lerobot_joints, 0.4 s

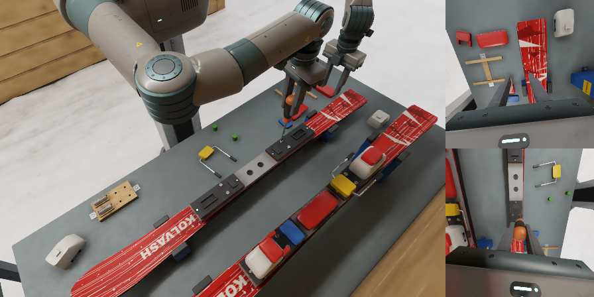R joints 84 4 -87 95 84 -93 9, 530 104 264, 0 0 -100, -99 15 0, 29. L joints 82 68 -106 115 77 -71 -40, 489 403 144, 0 0 -100, 100 0 0, 50. Torso joints 892. Base. Camera 833 -361 801, -48 33 -81, 62 78 -4
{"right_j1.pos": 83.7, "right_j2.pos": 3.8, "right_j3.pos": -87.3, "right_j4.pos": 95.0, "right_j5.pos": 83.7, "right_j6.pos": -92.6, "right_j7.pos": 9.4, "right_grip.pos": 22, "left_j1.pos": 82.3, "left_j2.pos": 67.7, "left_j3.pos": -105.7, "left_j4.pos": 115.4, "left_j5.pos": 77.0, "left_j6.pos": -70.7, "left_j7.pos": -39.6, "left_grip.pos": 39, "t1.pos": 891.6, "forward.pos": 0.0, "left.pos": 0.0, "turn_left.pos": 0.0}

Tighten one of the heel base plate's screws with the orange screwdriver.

{"right_j1.pos": 81.8, "right_j2.pos": 3.8, "right_j3.pos": -85.3, "right_j4.pos": 94.7, "right_j5.pos": 82.0, "right_j6.pos": -94.7, "right_j7.pos": 70.5, "right_grip.pos": 0, "left_j1.pos": 82.4, "left_j2.pos": 67.7, "left_j3.pos": -105.7, "left_j4.pos": 115.3, "left_j5.pos": 77.1, "left_j6.pos": -70.7, "left_j7.pos": -39.7, "left_grip.pos": 39, "t1.pos": 890.8, "forward.pos": 0.0, "left.pos": -0.1, "turn_left.pos": 0.0}
